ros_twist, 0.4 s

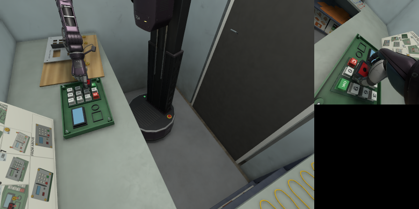R 519 15 953, 0 0 -100, 52 85 0, 30, tips 12 10 104, 13 67 105, 6 38 52, -8 36 47, -18 35 43. Base. Camera 711 657 1501, -50 -41 -77, -70 71 7

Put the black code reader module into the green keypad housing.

twist: {linear: {x: 0.003, y: 0.002, z: -0.001}, angular: {x: 0.00, y: 0.00, z: 0.00}}
gripper: {position: 0.014}
thumb: {thumb_x: 0.000, thumb_y: 0.000, thumb_z: 0.000}
index: {index_x: 0.000, index_y: 0.000, index_z: 0.000}
middle: {middle_x: 0.000, middle_y: 0.000, middle_z: 0.000}
ring: {ring_x: 0.000, ring_y: 0.000, ring_z: 0.000}
little: {little_x: 0.000, little_y: 0.000, little_z: 0.000}
cmd_vel: {linear: {x: 0.158, y: 0.142}, angular: {z: 0.375}}
